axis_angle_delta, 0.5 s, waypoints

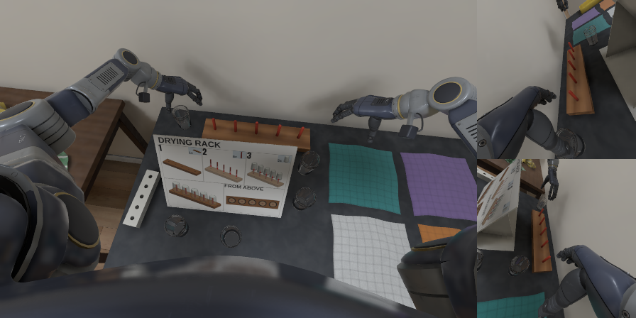R 494 -304 251, 0 0 -100, 57 82 0, 96, tips 16 -12 123, 21 106 124, 4 106 125, -13 107 122, -27 101 104. L 595 255 167, 0 -5 -100, -40 91 -4, 96, tips 15 12 123, 21 -106 124, 4 -106 125, -12 -107 122, -28 -104 102. Base. Head 6 64. Camera 96 1 800, 43 5 -90, 10 -99 0

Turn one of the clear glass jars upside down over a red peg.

right position: 0.0 0.3 0.1; rotation: -0.95 -0.09 0.28 0.2; thumb: 0.0 0.0 0.0; index: 0.0 0.0 0.0; middle: -0.1 0.0 0.0; ring: 0.0 0.0 0.0; little: -0.1 0.3 -0.1
left position: 0.0 0.3 -0.1; rotation: -0.95 0.15 0.28 0.2; thumb: 0.1 0.0 0.0; index: 0.0 0.0 0.0; middle: 0.0 -0.1 0.1; ring: 0.0 0.0 0.0; little: 0.0 0.0 0.0
base: 0.0 0.1 0.1
head: 0.0 -0.1
